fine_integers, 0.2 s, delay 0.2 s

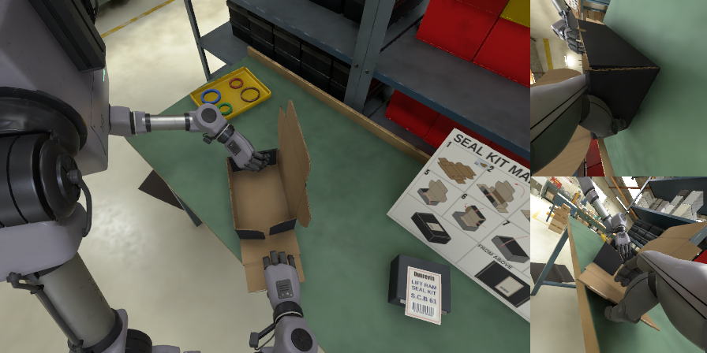R 296 -255 37, 4 46 -89, 8 88 46, 49, tips 15 15 124, 23 79 125, 5 79 126, -14 79 121, -35 80 110. L 356 100 30, 72 2 -69, 3 100 6, 4, tips 12 -37 123, 21 -55 124, 5 -56 124, -12 -56 121, -30 -54 109. Base. Camera 275 -452 841, 8 52 -85, 96 -26 -6
29647,-25505,3716,1353,30280,7420,4887,1516,1542,12447,2341,7922,12529,500,7934,12551,-1366,7912,12142,-3497,7998,10953,35607,9979,3008,635,23312,547,363,1201,-3694,12336,2117,-5527,12435,500,-5588,12394,-1153,-5556,12142,-2951,-5393,10897,0,0,0

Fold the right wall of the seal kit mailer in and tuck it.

32022,-21727,2708,1344,30322,7285,4855,1516,1540,12347,2324,7886,12532,500,7942,12550,-1377,7927,12144,-3511,8010,10951,35532,9967,2340,674,23162,526,0,1923,-6806,10838,2020,-4050,11811,500,-5000,12097,-1151,-5046,11975,-2977,-5221,10850,-5,-5,-1
